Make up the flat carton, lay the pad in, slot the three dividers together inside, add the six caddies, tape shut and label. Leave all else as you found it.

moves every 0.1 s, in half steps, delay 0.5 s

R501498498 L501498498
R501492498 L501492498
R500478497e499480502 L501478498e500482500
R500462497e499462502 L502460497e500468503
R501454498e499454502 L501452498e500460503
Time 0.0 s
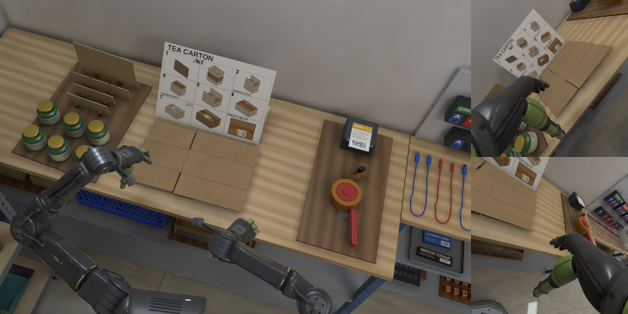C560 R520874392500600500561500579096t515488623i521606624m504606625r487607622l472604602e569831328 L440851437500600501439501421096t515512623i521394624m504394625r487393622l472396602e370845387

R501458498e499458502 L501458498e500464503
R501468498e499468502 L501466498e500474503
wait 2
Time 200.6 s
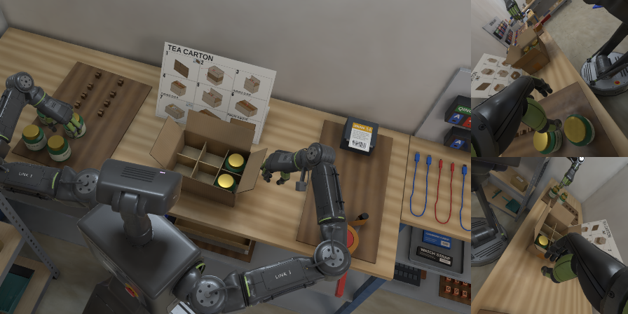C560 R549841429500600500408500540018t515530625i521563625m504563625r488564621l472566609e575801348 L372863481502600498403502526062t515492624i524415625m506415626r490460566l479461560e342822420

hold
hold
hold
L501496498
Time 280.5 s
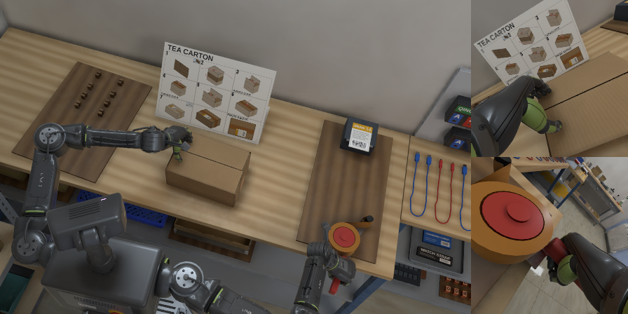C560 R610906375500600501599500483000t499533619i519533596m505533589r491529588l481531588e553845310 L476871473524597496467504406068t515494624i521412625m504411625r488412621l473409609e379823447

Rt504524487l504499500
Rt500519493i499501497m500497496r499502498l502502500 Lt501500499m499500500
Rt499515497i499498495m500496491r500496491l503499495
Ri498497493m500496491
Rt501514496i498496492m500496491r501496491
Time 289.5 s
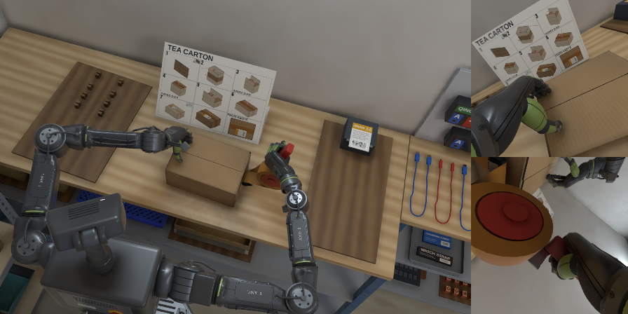C560 R558841461537507592407496538000t501551616i519531578m505541579r491528578l481528577e561839334 L476872473525597495467504406068t515495624i521412625m504412625r488411621l473409609e379824447

hold
Lm500498501
R496500505
R489500507 Lt499496501
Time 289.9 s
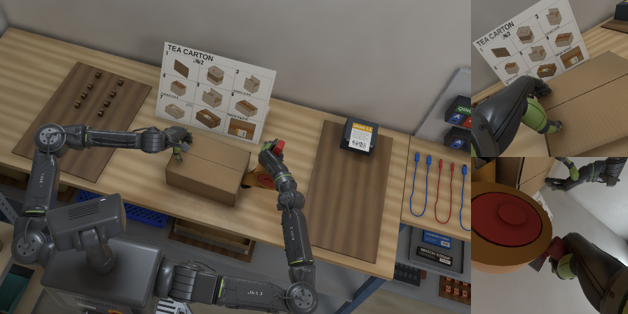C560 R553841462536507593407497537000t500551616i519531578m505541579r491528577l481528576e562844336 L476872473525597496468504405068t515495624i521412625m504412626r488411621l473409609e379824447

R483496509498502503500 Lm499498500
R476488511497502500500
R473480512496500499500
R473472512495500496500
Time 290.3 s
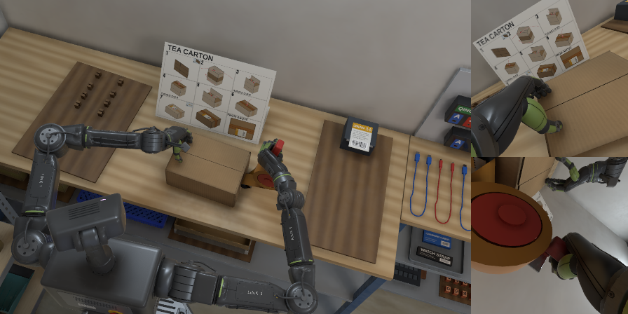C560 R553841462536507593407497537000t500551616i519531578m505541579r491528577l481528576e562844336 L476872473525597496468504405068t515495624i521412625m504412626r488411621l473409609e379824447

R474468510497502495500
R474466510497502495500
R474466510494502495500
R476466511494502495500
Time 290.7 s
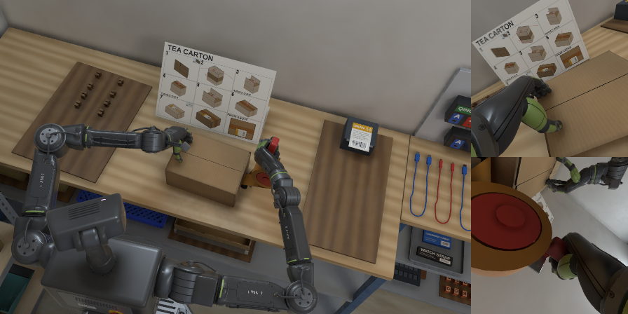C560 R549840464537507593407501537000t500551616i519531578m505541579r491528577l481528576e562847338 L476872473525597495468504405068t515494625i521412625m504412625r488411621l473409609e379824447

R475468513495502493500 Lt499497500m500499501
R473470512495502491500
R473472512493502489500
R472474513493502489500
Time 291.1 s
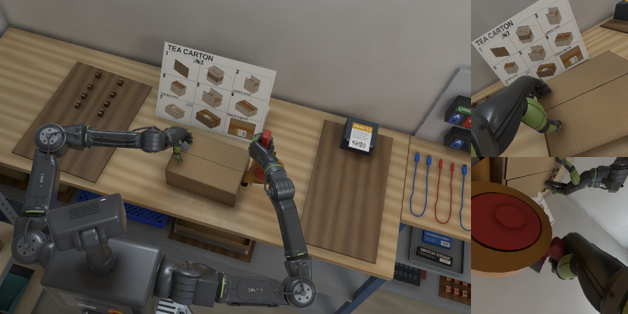C560 R545834465537506593407510536000t500551616i519531578m505541579r491528577l481528576e562850343 L476872473525597495467503406068t515494625i521412625m504411625r488411621l473409609e379824447

R470478512493502489500
R467484512493502489500
R466490514494500488500
R465494516494500488500
